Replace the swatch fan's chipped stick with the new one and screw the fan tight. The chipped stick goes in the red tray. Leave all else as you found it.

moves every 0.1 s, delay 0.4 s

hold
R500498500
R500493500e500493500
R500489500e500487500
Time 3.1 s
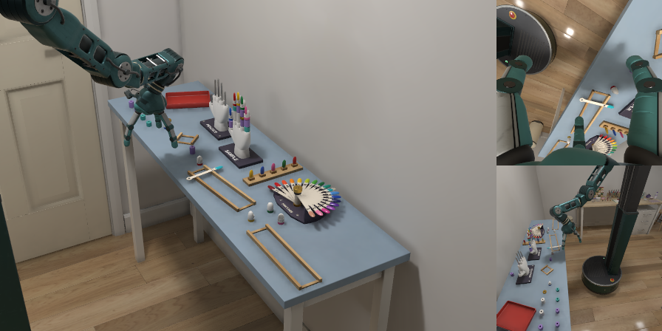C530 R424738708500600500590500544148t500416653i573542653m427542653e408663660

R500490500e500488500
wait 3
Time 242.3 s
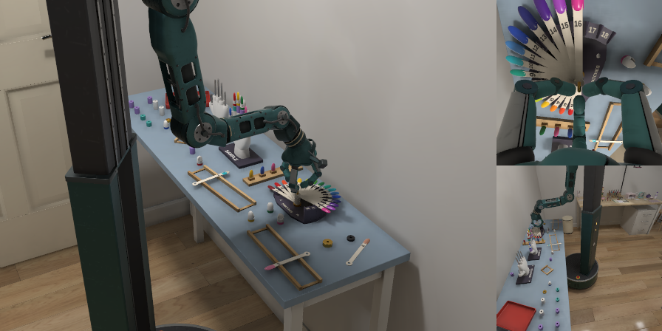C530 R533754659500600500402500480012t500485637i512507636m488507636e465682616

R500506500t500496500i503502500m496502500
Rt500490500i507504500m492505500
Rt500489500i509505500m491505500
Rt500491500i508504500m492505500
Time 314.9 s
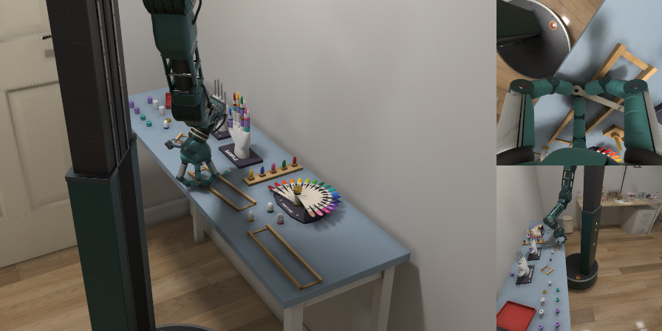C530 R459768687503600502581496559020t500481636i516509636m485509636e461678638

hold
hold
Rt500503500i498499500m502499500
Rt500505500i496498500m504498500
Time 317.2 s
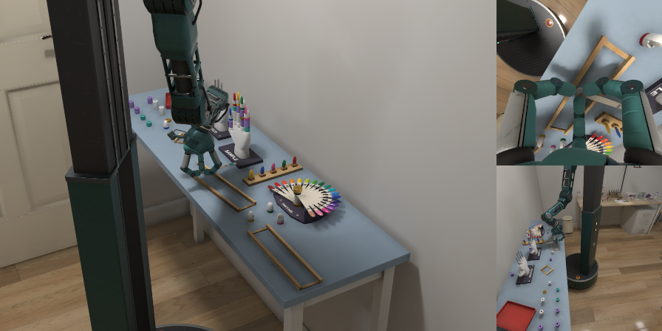C530 R462760689505600504580493560013t500485636i513508636m487507636e461680634

R539494486501454498500
R539494487496453498500
R541494487490451497500
R543494486485448494500
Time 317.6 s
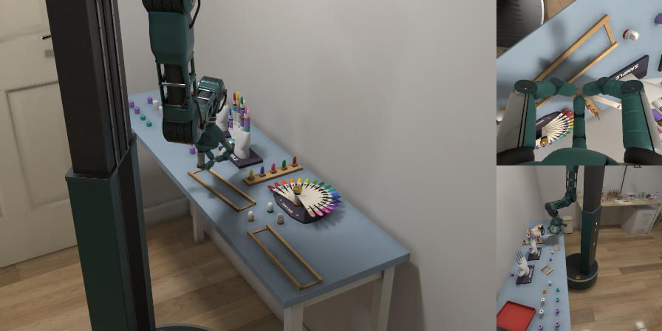C530 R474747685513594532540465585013t500485636i513508636m487507636e458683617

R543493486485448491500
R541493487487450490500
R534494488489458489500
R524496491491470488500
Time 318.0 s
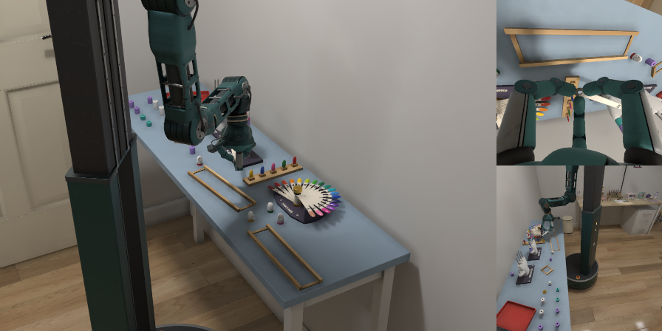C530 R490744679492595530475469591013t500485636i513508636m487507636e461682619

R513498495495483491500
R505499498498493496500
hold
hold
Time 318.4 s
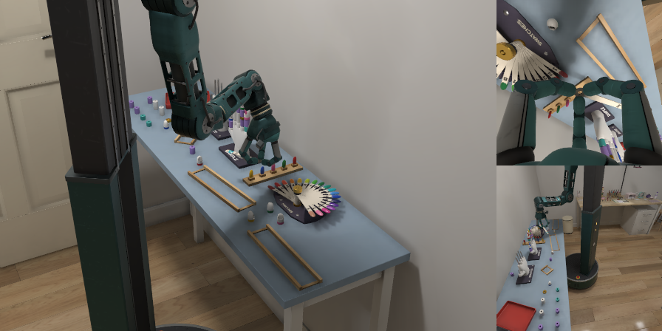C530 R507742674492600505417491555013t500485636i513508636m487507636e464682623

hold
hold
hold
hold
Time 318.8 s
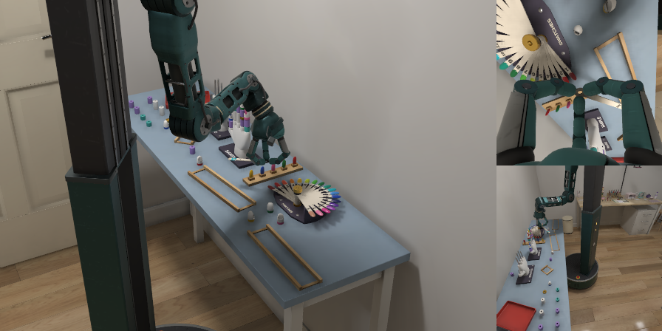C530 R511741672500600500409500542013t500485636i513508636m487507636e463682622

hold
hold
hold
hold
hold
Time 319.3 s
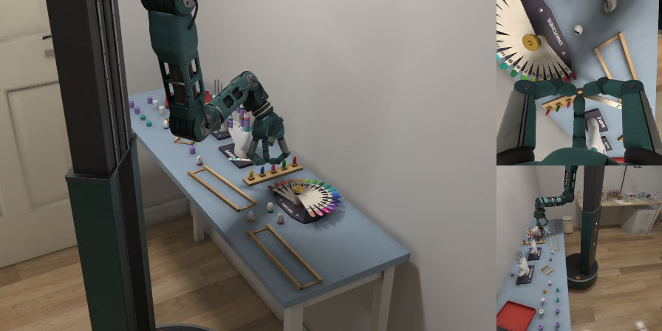C530 R511741672500600500409500542013t500485636i513508636m487507636e463682622

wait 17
B500500503
B500500508
B500500514
B500500520
B500500525
R500500501 B500500529
B500500533
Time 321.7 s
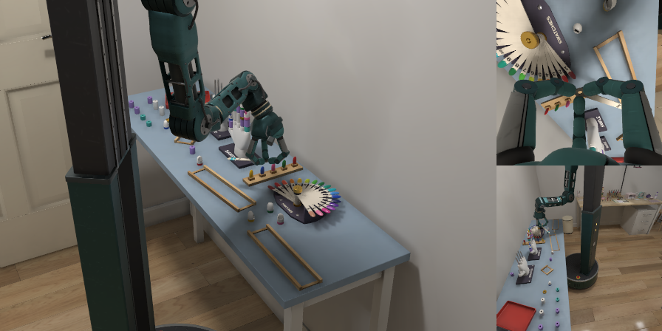C530 R510741673500600500409500540013t500485636i513508636m487507636e463682622

B500500538
B500500543
B500500548
R499500500 B500500552
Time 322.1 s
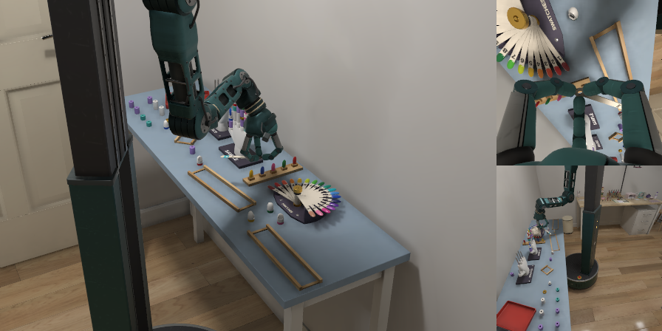C530 R505741679500600500406500533013t500485636i513508636m487507636e462682624

B500500556
R500500500500499500500 B500500559
R500500500 B500500563
B500500567
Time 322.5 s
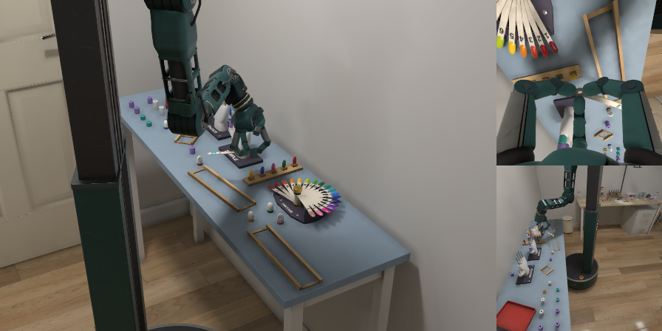C530 R495741688500600500402500520013t500485636i513508636m487507636e461682627

B500500570
B500500573
B500500575
B500500578
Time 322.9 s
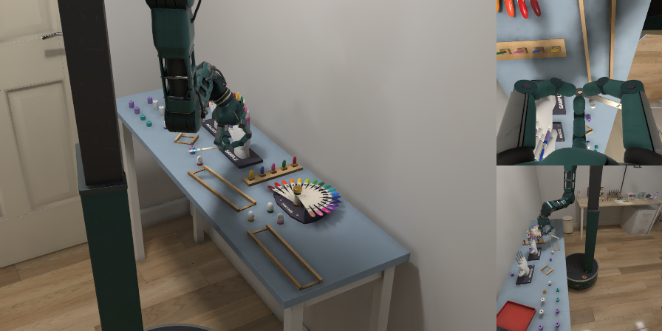C530 R483741696500600500400500504013t500485636i513508636m487507636e457682631

B500500580
B500500582
B500500584
B500500585
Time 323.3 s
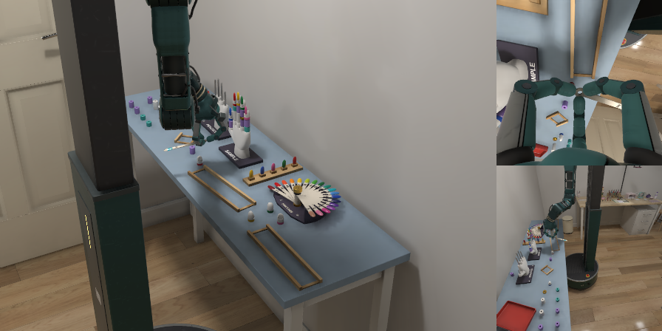C530 R460741705500600500402500479013t500485636i513508636m487507636e453682635

B500500586
B500500587
B500500587
B500500587
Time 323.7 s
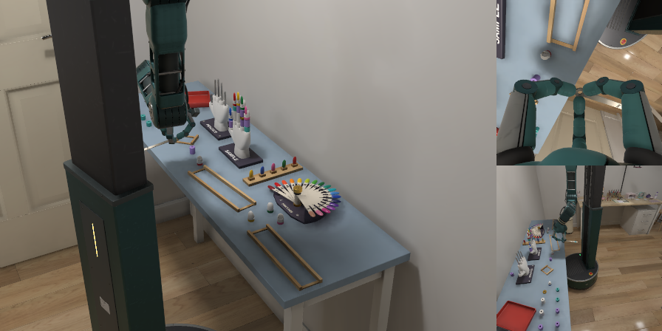C530 R437741708500600500411500455013t500485636i513508636m487507636e447682638

B500500586
B500500586
B500500585
B500500584
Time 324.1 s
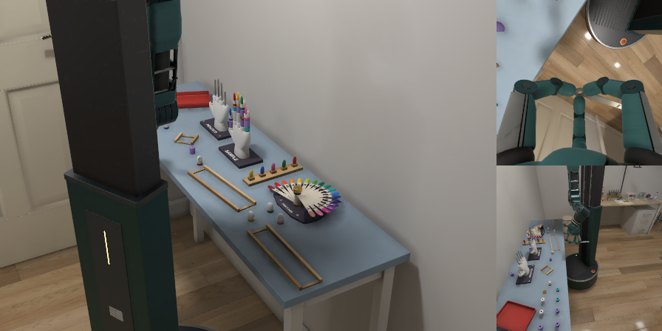C530 R412741704500600500425500433013t500485636i513508636m487507636e440682640

B500500582
B500500580
B500500578
B500500576
